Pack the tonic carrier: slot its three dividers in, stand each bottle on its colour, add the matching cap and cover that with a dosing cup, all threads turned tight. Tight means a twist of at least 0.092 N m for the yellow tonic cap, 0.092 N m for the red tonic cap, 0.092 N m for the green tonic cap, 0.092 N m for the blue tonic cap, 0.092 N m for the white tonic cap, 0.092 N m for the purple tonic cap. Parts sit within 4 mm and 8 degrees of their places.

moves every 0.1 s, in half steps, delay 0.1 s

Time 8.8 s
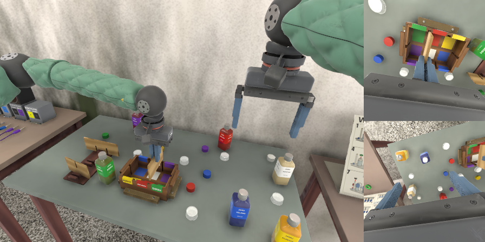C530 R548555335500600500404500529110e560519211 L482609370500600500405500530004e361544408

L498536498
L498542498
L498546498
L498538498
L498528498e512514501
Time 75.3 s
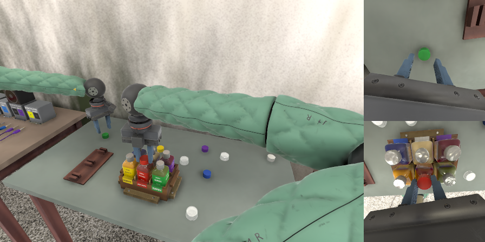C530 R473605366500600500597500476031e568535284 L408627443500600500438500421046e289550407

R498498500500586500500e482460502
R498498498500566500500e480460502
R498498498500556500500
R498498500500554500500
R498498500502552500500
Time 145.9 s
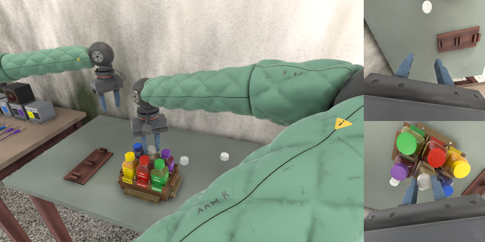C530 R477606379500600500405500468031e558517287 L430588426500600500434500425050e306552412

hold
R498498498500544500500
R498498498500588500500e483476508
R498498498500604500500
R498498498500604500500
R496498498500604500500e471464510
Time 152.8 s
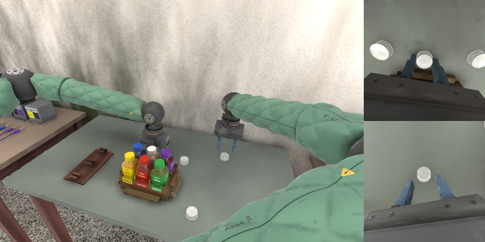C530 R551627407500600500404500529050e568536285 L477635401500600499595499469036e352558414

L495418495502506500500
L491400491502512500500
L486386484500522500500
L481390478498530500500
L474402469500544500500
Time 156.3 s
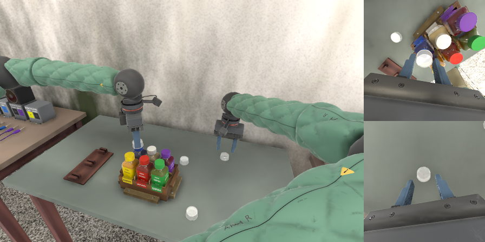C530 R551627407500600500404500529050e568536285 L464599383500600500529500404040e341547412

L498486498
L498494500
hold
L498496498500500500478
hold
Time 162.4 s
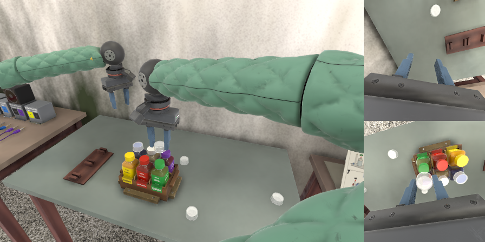C530 R487589363499600499404500529037e562515264 L438588433500600500429500429050e315556414

R498538498469500510500
R498534498471500510500
R498526496479500507500
R495516495484500504500
R495506493
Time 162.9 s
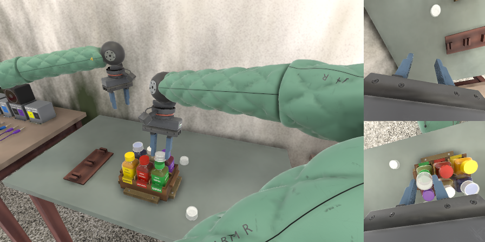C530 R487599363492596475404500529037e561516275 L438588433500600500429500429050e315556414

R495502493
R497500490
R497498492504500498500e505510507
R495500495517500494500
R496502497529500490500
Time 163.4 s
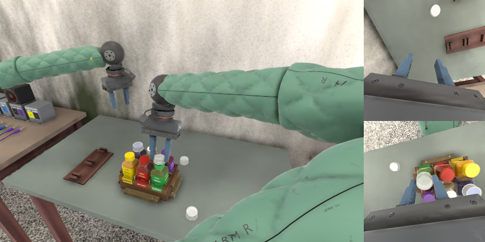C530 R486600361493597475404500529037e562517275 L438588433500600500429500429050e315556414

R498502496535500490500
R498502496533500490510
R498500498521500493504
R498496500
R498478502
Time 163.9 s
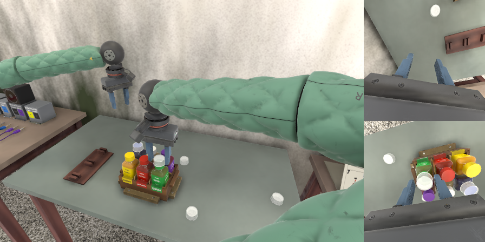C530 R486601361500600500404500529040e564518266 L438588433500600500429500429050e315556414

R498464500
R496468498
R498484498
hold
hold
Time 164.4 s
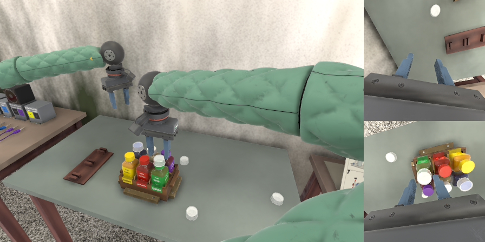C530 R486596361500600500404500529041e563516264 L438588433500600500429500429050e315556414

R498498498500500500478
hold
hold
hold
hold
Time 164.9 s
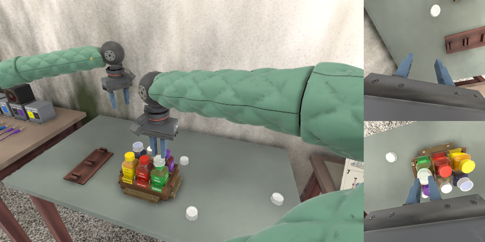C530 R486596361500600500404500529019e563516264 L438588433500600500429500429050e315556414

R498504498
R498512498
R498512498e504512518
R496508498
R498504498
R498500498
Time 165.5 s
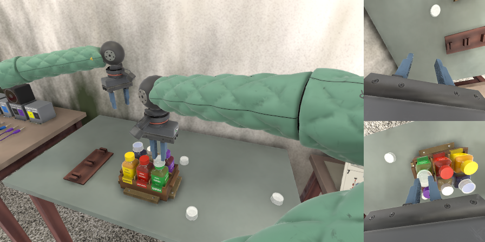C530 R486599361500600500404500529019e564518265 L438588433500600500429500429050e315556414

hold
hold
R498508498
R498518498
R498518498
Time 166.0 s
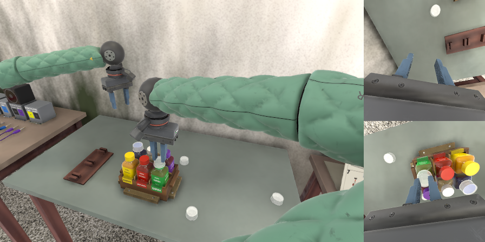C530 R486600361500600499404500529019e564518265 L438588433500600500429500429050e315556414

R498514500
R496508498
R498506498502500500531
R498488498
R500466496500500500500
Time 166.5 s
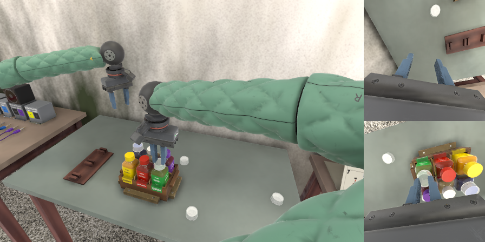C530 R486602361500600500404500529019e564518266 L438588433500600500429500430050e315556414

R514448484
R530448468e517522456
R549478454e531548444
R558518449e537566443
R558546449e536574445
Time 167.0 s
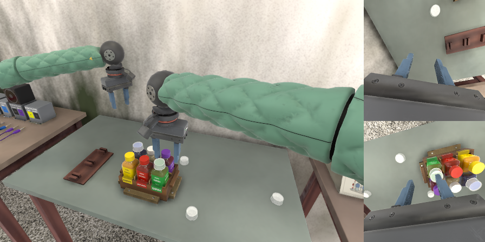C530 R494594354500600501404500529050e568523255 L438588432500600500429500429050e315556414

R554560451e532580450
R543572458e529578458
R534580466e523572471
R530584468e519570475
R531580472e517566474
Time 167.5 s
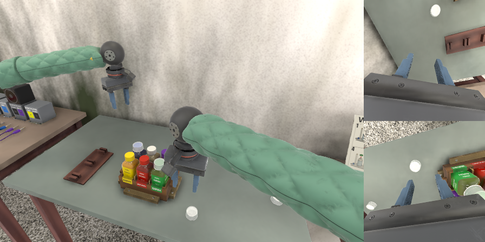C530 R507614343500600500404500529050e577545240 L438588433500600500429500429050e314556414

R523562477e510550483
R514542484e507530489
R505520491e502512502
hold
hold
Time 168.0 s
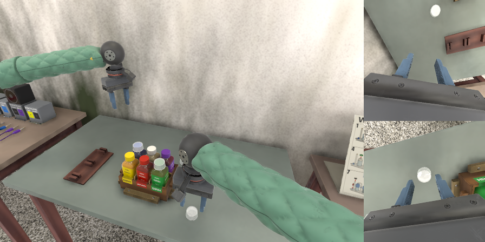C530 R512627339500600500404500529050e580558233 L438588433500600500429500429050e314556414

hold
R500496498
hold
R498508498
R498528498
R498538498
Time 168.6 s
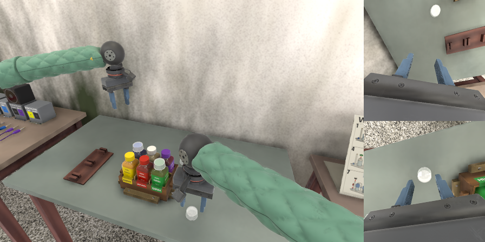C530 R512628339500600500404500529050e580558233 L438588433500600500429500429050e315556414

R500534498
R498520498
R498506498
hold
hold
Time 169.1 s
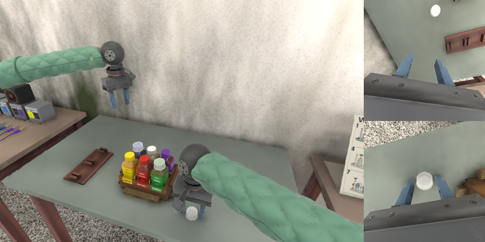C530 R512635339500600500404500529050e580559234 L438588433500600500429500429050e315556414

R498496498500500500482
hold
hold
hold
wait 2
R498484500
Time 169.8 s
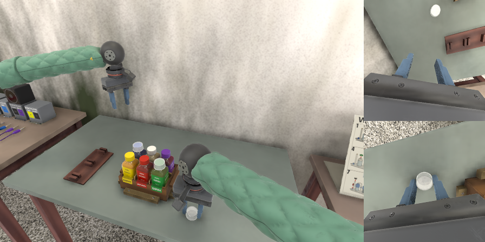C530 R512635339500600500404500529036e580559234 L438588433500600500429500429050e315556414

R496464502
R489438509e494466519
R478418521e488440536
R470404532e484422548
R466402536e480418551
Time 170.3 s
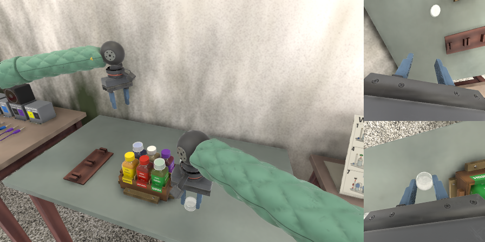C530 R510623341500600500404500529036e579552237 L438588433500600500429500429050e314556414

R466404536e476418549
R466408538e472422552
R459424545e468422564
R447446559e462418585
R437462574e454418604
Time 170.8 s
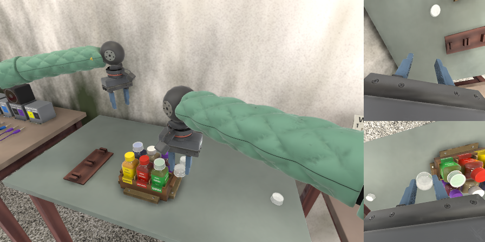C530 R501600352500600500404500529036e572531249 L438588433500600500429500429050e315556414

R431470579e451428609
R431470579e447438607
R435470574e446448601
R443474563e454464586
R457482548
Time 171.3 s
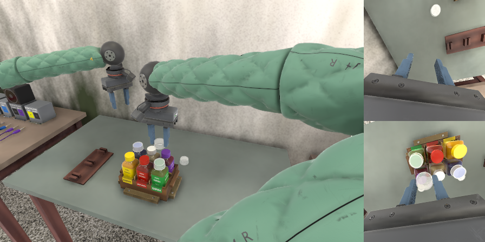C530 R484591373500600499404500529036e558511274 L438589433500600500429500429050e315556414

R475488527
R489492509
R496496500
hold
hold
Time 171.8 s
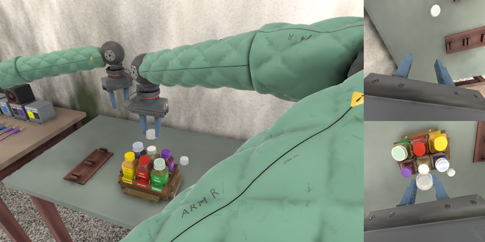C530 R478589380500600500404500529036e553507282 L438588433500600500429500429050e315556414

hold
R498516498486500504500
R498532498475500507500
R498538498469500508500
R498536498471500510500
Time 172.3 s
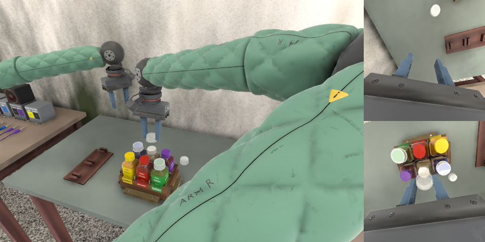C530 R478594380496599488404500529036e553508286 L438588433500600500429500429050e315556414

R498526496477500507500
R497516492484500504500
R495508493
R495502493498500500500
R495498491500500500500
